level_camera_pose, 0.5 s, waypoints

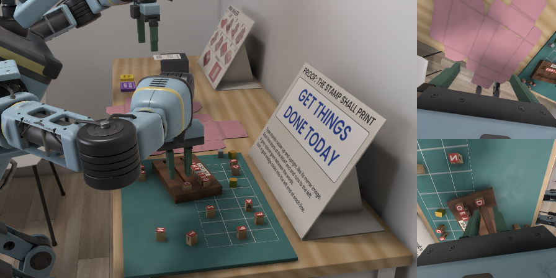R -65 548 1016, 2 100 1, -94 2 -33, 29. L -182 347 1465, 0 100 0, 42 0 -91, 110. Base. Camera 620, 0 41 91, 100 -1 0
R484637504502600501406502467029 L455587616500600500542500409110 B500500500

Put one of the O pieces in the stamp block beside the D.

R462638520502600500400502493029
